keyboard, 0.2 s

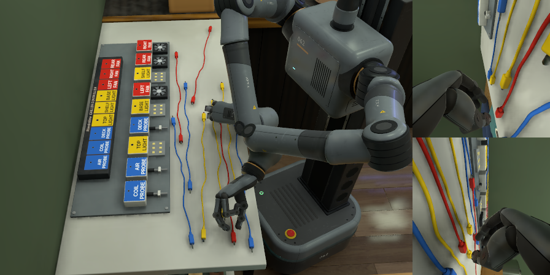R 45 996 1021, -8 60 80, -98 -18 3, 19, tips 17 29 123, 25 64 124, 6 64 124, -13 40 67. L 69 995 596, 4 61 -79, 96 19 20, 19, tips 17 -29 123, 25 -65 124, 6 -64 124, -13 -41 67. Base. Camera 1040, 0 74 67, 100 0 0

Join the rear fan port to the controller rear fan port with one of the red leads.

R> f12 s2 L> d4 f12 s4 e2
